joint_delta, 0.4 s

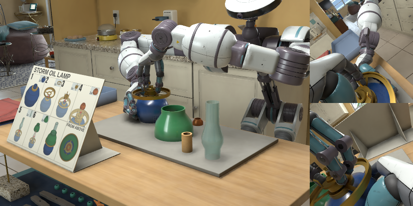R joints 5 92 18 133 -143 14 -60, 642 -239 916, 24 86 -45, 96 -26 0, 119, tips 21 -21 149, 30 134 152, 6 124 155. L joints 130 15 -77 93 111 -70 -27, 639 -219 1008, 1 -1 -100, 26 97 0, 50, tips 23 -23 153, 34 -91 155, 9 -94 155. Torso joints 273. Camera 1973 732 1418, -79 -55 -28, -56 82 -4

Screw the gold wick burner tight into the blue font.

R501502498499504497496495t500523505i498478506m500495500 L487479516461533448404502t500501500i500499500m500499500
